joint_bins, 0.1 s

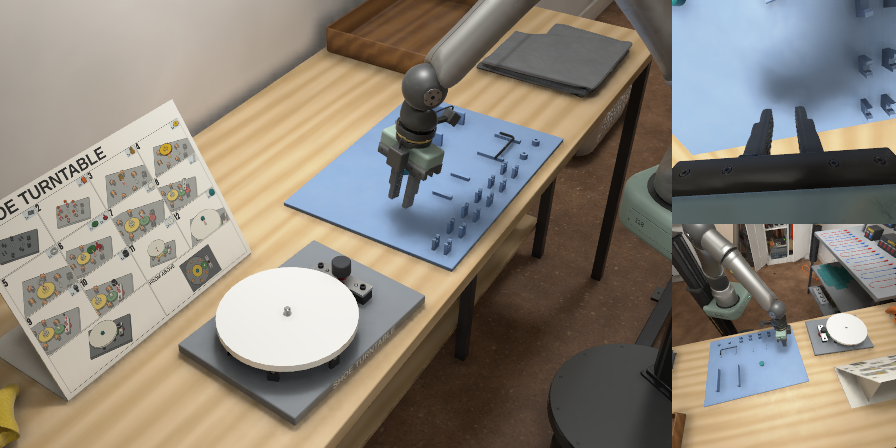R joints 45 33 21 106 -19 36 -27, 512 -253 62, 13 -6 -99, -24 97 -9, 24. Torso joints 465. Base. Camera 1254 827 1003, -39 -69 -61, -87 50 -1

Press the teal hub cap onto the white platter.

144 126 132 135 134 115 118 55 128 128 128 128
